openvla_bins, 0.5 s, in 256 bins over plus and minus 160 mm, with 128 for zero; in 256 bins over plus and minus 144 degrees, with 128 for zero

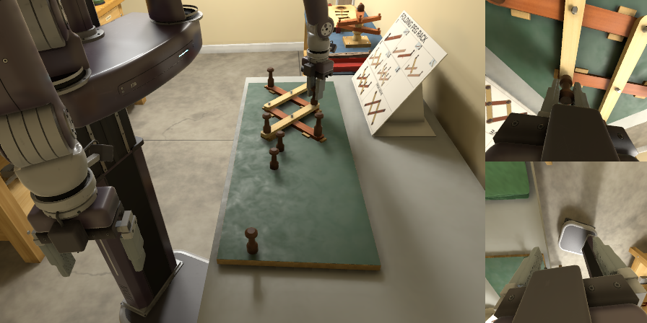R -202 144 497, 7 79 61, -100 8 1, 94. L 244 -228 1160, 6 78 62, -61 -46 65, 26. Base. Camera 633, -7 -79 -61

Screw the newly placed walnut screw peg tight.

128 128 128 128 128 128 255 128 129 128 126 102 107 96 128 128 128
